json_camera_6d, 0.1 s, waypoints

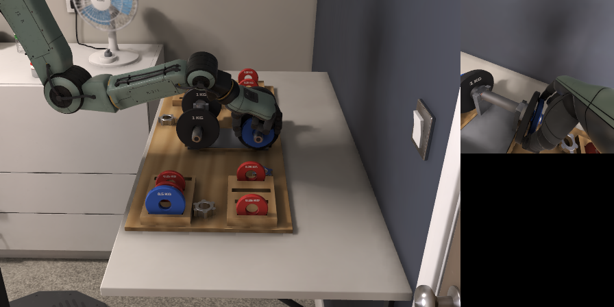R 74 -63 1457, 7 64 76, 100 -5 -5, 56, tips 18 4 148, 18 105 150, 8 54 76, -14 51 67. Base. Camera 738, 1 -88 -48
{"arm": {"position": [0.074, -0.063, 1.457], "rotation": [-0.008, -0.763, 0.646, 0.997, -0.052, -0.049], "gripper": 0.056, "thumb": [0.018, 0.004, 0.148], "index": [0.018, 0.105, 0.150], "middle": [0.008, 0.054, 0.076], "ring": [-0.014, 0.051, 0.067]}, "base": [0.000, 0.000, 0.000]}

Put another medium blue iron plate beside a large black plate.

{"arm": {"position": [0.073, -0.064, 1.455], "rotation": [-0.008, -0.759, 0.651, 0.998, -0.049, -0.046], "gripper": 0.056, "thumb": [0.018, 0.004, 0.149], "index": [0.018, 0.105, 0.150], "middle": [0.008, 0.053, 0.076], "ring": [-0.013, 0.052, 0.067]}, "base": [0.000, 0.000, 0.001]}
